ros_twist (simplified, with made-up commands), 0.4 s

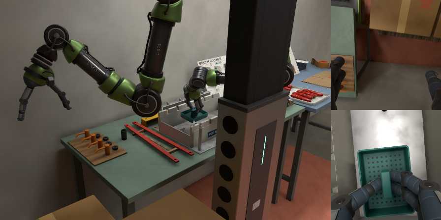R 340 -184 119, 7 -28 -96, -100 -1 -7, 8, tips 0 -12 144, 12 13 146, -12 13 146. L 280 572 346, 0 0 -100, 0 100 0, 126, tips 0 75 145, 12 -74 147, -12 -74 147. Base. Camera -656 851 719, 71 -59 -39, -64 -76 0

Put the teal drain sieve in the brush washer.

right_twist: {linear: {x: 0.000, y: -0.002, z: -0.071}, angular: {x: 0.00, y: 0.10, z: -0.03}}
right_gripper: {position: 0.000}
right_thumb: {thumb_x: 0.000, thumb_y: 0.000, thumb_z: 0.000}
right_index: {index_x: 0.000, index_y: 0.000, index_z: 0.000}
right_middle: {middle_x: 0.000, middle_y: 0.000, middle_z: 0.000}
left_twist: {linear: {x: 0.000, y: 0.000, z: 0.000}, angular: {x: 0.00, y: 0.00, z: 0.00}}
left_gripper: {position: 0.126}
left_thumb: {thumb_x: 0.000, thumb_y: 0.000, thumb_z: 0.000}
left_index: {index_x: 0.000, index_y: 0.000, index_z: 0.000}
left_middle: {middle_x: 0.000, middle_y: 0.000, middle_z: 0.000}
cmd_vel: {linear: {x: 0.000, y: 0.000}, angular: {z: 0.000}}
